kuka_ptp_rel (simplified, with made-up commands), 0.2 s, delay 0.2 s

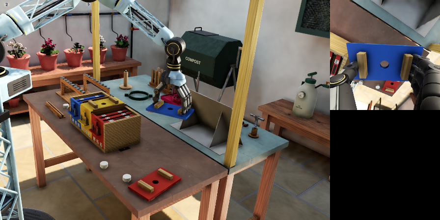R joints 36 57 -42 83 43 56 10, 427 -684 249, 0 0 -100, -18 -98 0, 134, tips 0 -81 176, 30 76 178, 0 76 178, -30 77 178. Torso joints 617. Base. Camera -967 -970 832, 90 20 -40, 25 -97 7

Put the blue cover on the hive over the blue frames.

PTP_REL {A1 -3.57, A2 -3.20, A3 1.23, A4 5.79, A5 -1.08, A6 -3.52, A7 -3.69}
GRIP(119.2)
